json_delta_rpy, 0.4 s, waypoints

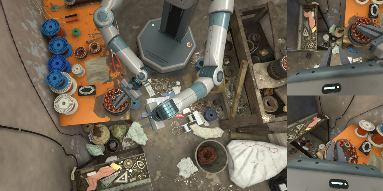R 816 53 828, 77 -24 -59, -30 -95 0, 10. L 828 235 881, 35 -29 -89, -64 -77 0, 30. Camera 892 283 1897, -19 -12 -97, -52 85 0

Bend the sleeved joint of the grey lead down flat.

{"right": {"position": {"x": -41.7, "y": 11.1, "z": 67.8}, "rotation": {"roll": 0.0, "pitch": 0.0, "yaw": 0.6}}, "left": {"position": {"x": 0.1, "y": 0.0, "z": -0.9}}}
